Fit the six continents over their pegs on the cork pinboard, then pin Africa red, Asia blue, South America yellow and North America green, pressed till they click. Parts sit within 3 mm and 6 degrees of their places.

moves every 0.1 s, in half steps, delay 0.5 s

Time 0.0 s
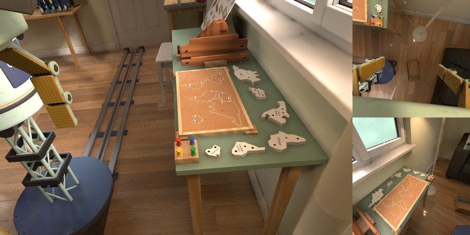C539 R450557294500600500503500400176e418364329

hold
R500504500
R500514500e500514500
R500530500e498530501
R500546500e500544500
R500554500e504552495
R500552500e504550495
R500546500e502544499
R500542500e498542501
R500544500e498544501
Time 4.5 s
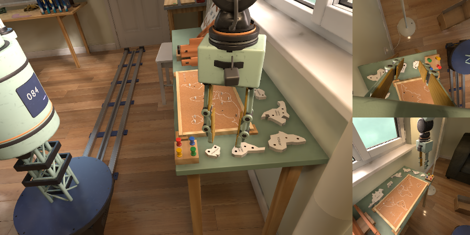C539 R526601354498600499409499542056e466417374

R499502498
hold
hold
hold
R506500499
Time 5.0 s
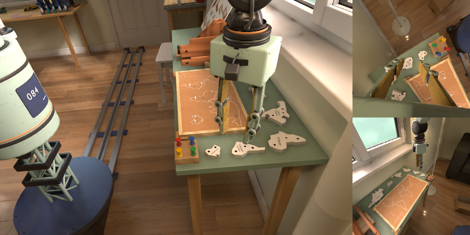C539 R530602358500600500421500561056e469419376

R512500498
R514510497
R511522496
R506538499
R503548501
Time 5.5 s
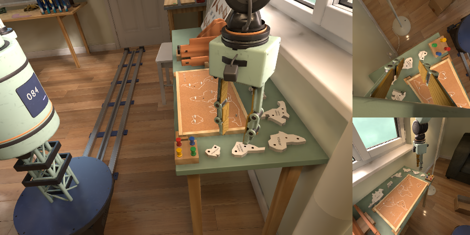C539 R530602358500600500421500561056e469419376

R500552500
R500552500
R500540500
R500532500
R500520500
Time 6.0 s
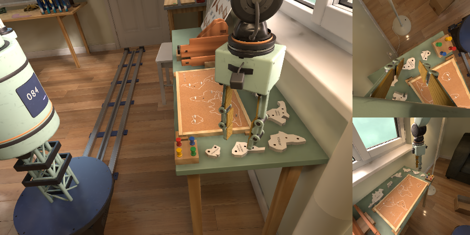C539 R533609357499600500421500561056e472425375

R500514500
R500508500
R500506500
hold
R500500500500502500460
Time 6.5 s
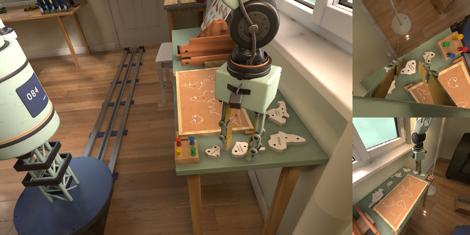C539 R533619357500600500421500561056e476432373

R500500500500502500460
R500500500500500500460
R500500500500500500460
R500500500500500500462
hold
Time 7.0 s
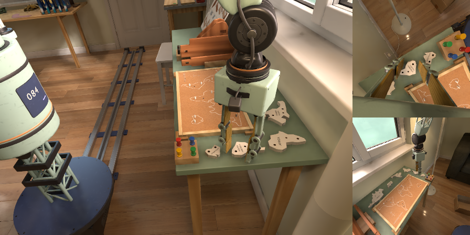C539 R533620357500600500421500562056e477433373

hold
hold
hold
hold
R500492500
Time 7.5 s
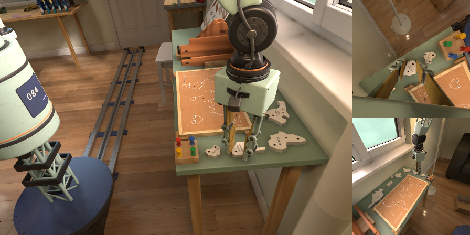C539 R533620357500600500421500562037e477433373

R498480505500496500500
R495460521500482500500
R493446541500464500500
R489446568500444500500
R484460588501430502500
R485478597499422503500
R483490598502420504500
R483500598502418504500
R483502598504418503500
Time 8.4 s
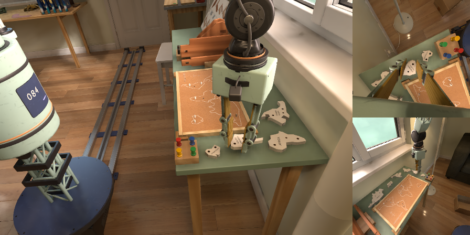C539 R532611363501600500412501547037e473424380

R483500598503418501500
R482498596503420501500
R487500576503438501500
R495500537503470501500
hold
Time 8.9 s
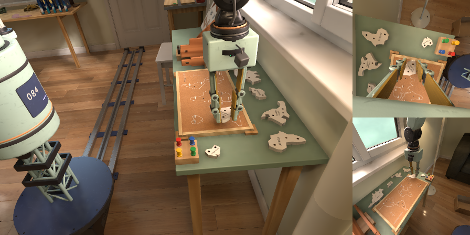C539 R527608390500600499405500469007e473418397

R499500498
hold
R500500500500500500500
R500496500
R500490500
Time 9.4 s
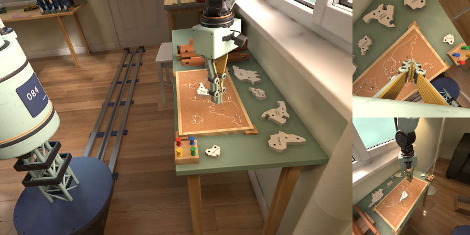C539 R524607405501600499427500432000e472416408

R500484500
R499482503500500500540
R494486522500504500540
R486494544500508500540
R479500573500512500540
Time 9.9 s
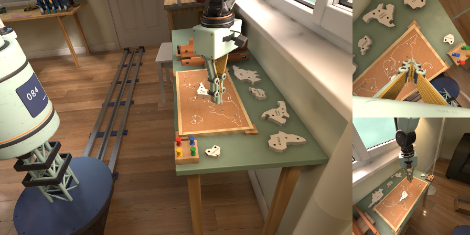C539 R524607405500600500427500432000e472416408

R474500594500516500540
R470500603501518502529
R471504600501518502500
R476506581501516502500
R482506562503514501500
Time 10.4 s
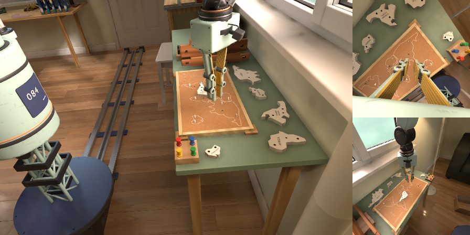C539 R522604411501600500424500435033e470413414

R488504536504510503500
R495502516504506503500
hold
R500500500
hold
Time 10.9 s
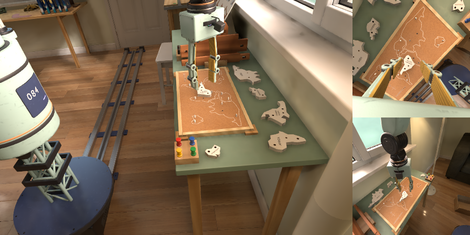C539 R515604435501600498415500447070e468412431

hold
R500514500
R500528500
R500540500
R500542500
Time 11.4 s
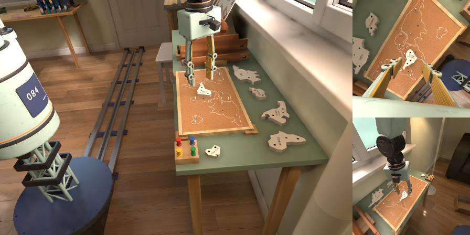C539 R514605439500600500413500451070e468412432

R500538500
R500528500
R498514501
R500510500
R500506500
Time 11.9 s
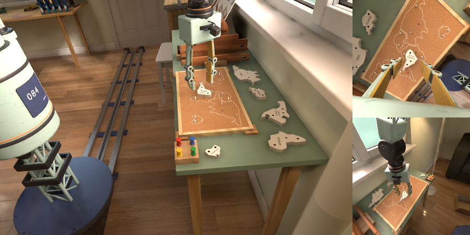C539 R514611439499600500413499451070e472418432

hold
R500498500499502498460
R500500500499502498460
R500500500500500500460
hold
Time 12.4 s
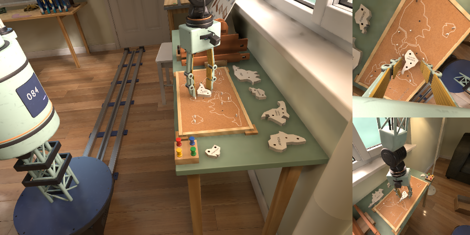C539 R514617439499600500413500451070e474421433

R500500500500500500460
R498500501500500500490
R500500500500500500490
R500500500500500500490
hold
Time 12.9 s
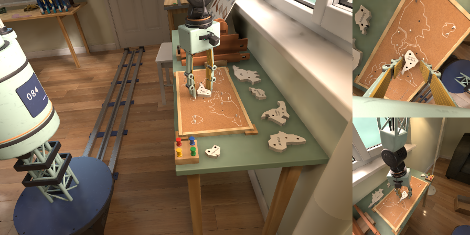C539 R514616439500600500413500451052e474421433

hold
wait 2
R500490500
R496478500500496500500
R482460501500482500500
R467448502500466500500
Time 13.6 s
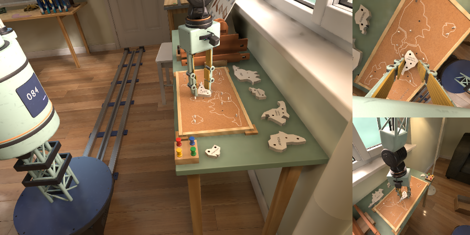C539 R514616439500600500413500451049e474421433

R451448506501444502500
R445464512499428503500
R460490522499420503500
R481508531499420503500
R506524540499420503500
R522530545499422503500
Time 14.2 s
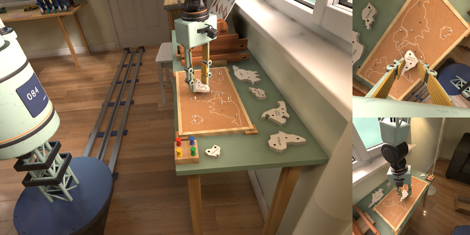C539 R509608439501600500422501437049e467411433

R529526541501432502500
R526522531502444499500
R517514518503460496500
R508508510503476496500
R501504502502490499500
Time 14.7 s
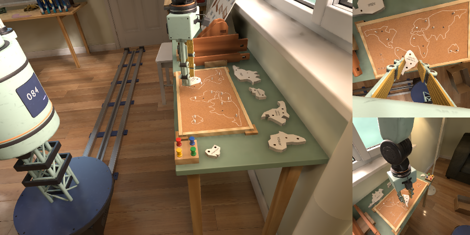C539 R503608446500600500484500401049e467412440

hold
R500500500500500500500
hold
R500500500
hold
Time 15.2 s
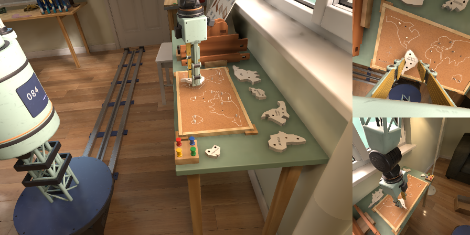C539 R508612452500600500523500403049e469416443

R500504500
R500508500
R500512500
R500514500
R500512500
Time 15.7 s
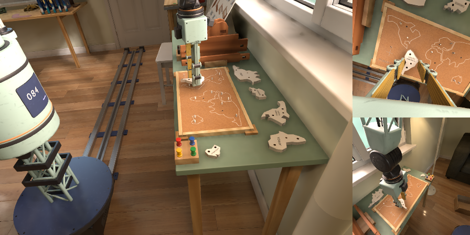C539 R508612452500600500523500403049e469416443

R500512500
R500508500
R500508500500500500514
hold
hold
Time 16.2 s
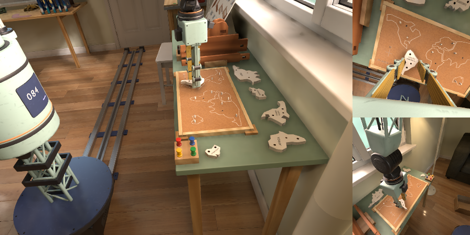C539 R508615452500600500523500403049e470419444

hold
hold
hold
R500492500
R502480499
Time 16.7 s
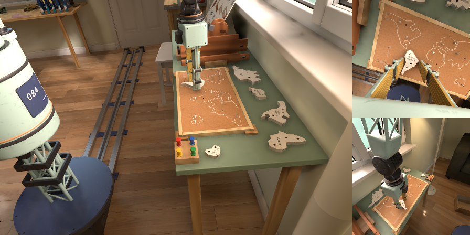C539 R508616452500600500523500403063e471420444

R511466496502502495500
R528458489503504489515
R555464479506508485500
R580480472505510484500
R598494467506512481500
R601498463506512481500
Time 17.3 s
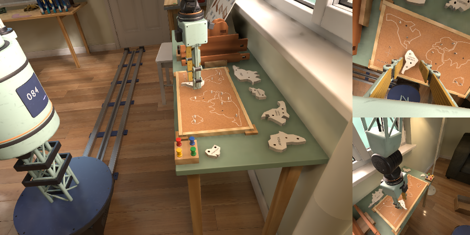C539 R508613452501600500523500403063e469417443

R602500462504510477500
R603502464504510477500
R602502465501510477500
R604504461500510475500
R599510469498510476500
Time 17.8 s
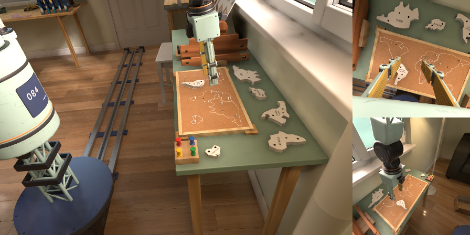C539 R531607444517598505513503401078e470415434

R591512471497508479500
R575512475497508481500
R555510484496506484500
R531508494496504489500
R515504499
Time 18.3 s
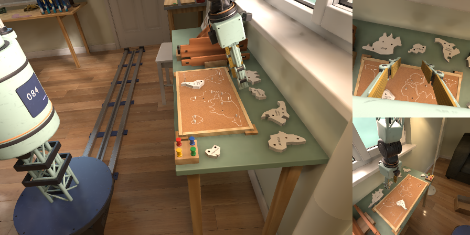C539 R555609436532595504506502400078e476423427

hold
hold
hold
R505510502499500498500
R510520501
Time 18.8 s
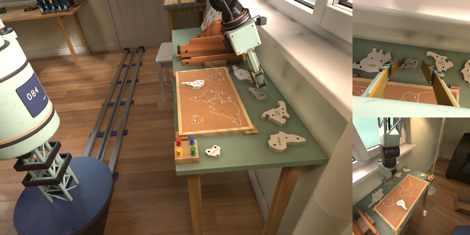C539 R567611432541591501502501400078e479429426

R514530501
R514528501
R513524502
R510520501
R507512501
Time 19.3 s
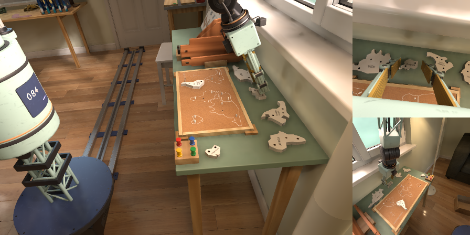C539 R568613432542591501502500400078e480431427

R504506500
hold
hold
R500500500500500500460
R500500500500500500460
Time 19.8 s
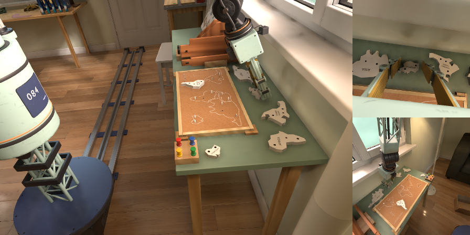C539 R571619432542591501502500400078e483436427

R500500500500500500460
R500500500500500500460
R500500500500500500490
R500500500500500500490
R500500500500500500490
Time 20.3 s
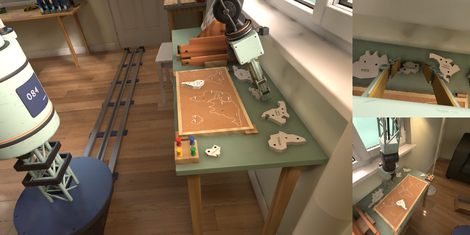C539 R571619432542591501502500400065e484437427

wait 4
R498492501
R494480501
R476462497
R453450494
R424454489
R401470486
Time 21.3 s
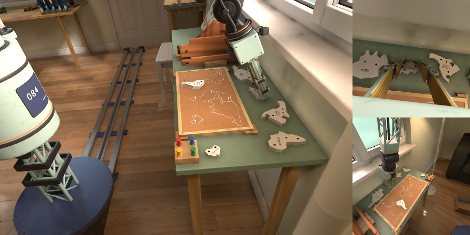C539 R571619432542591501502500400058e483436427

R394492485501500502500
R399506487
R419514490
R442514493
R468512495
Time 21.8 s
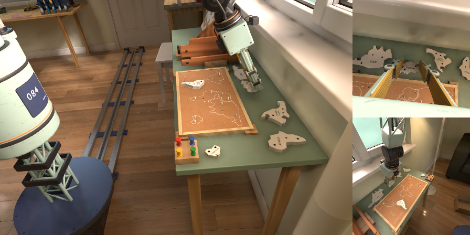C539 R557609431544590501502500400058e476423426

R485508497
hold
hold
hold
R500504500
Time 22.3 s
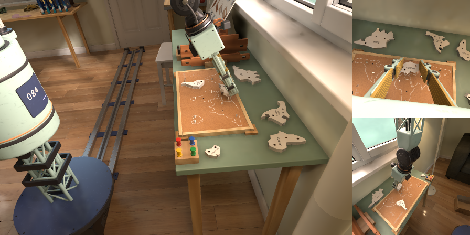C539 R538610428543590501502500400058e474420425

R500510500
R502514499
R500514500
R500512500
R500510500
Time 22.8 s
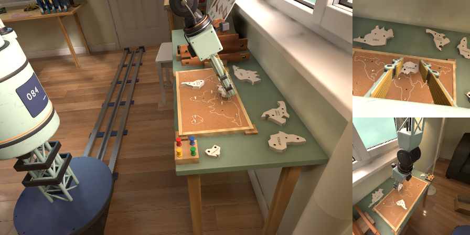C539 R538611428542591501502500400058e474420425

R502508499
R500506500500498500514
hold
hold
hold
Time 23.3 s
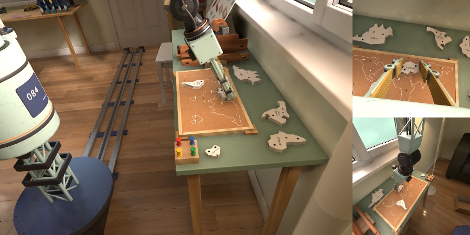C539 R538615428542591501502500400058e476423425

hold
hold
hold
hold
R500492500
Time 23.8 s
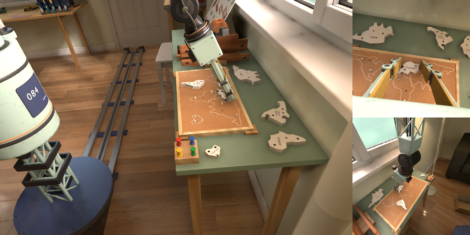C539 R538615428542591501503500400073e476423425

R502482499
R504470495501500497500
R510466485503498496521
R520474471504494495500
R531486456507492496500
R538498449510490497500
R539498447508488498500
R540500444506486499500
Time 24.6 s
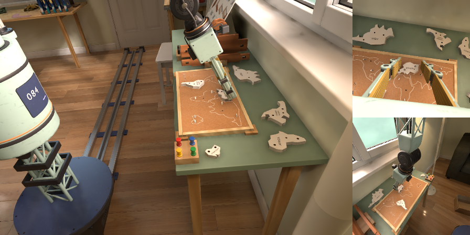C539 R539611427543590502503500400073e474419423

R540500444506486499500
R540502444504484498500
R541500446501484497500
R542500447499484498500
R542502447497484499500
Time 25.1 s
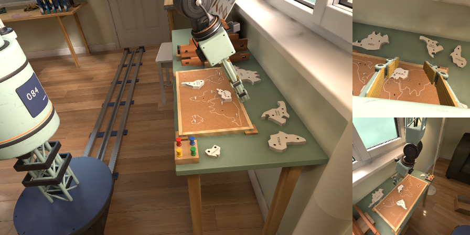C539 R547608416545589510512505401094e475421407

R540508448496482500500
R538510452493482499500
R532510462491484500500
R524508473491488500500
R516504484493492499500
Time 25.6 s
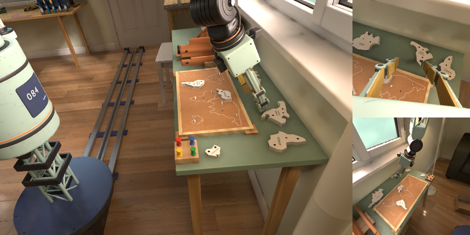C539 R558608402543589517525507404094e477425392

R508502493496494500500
hold
R502500499497500499500
hold
hold
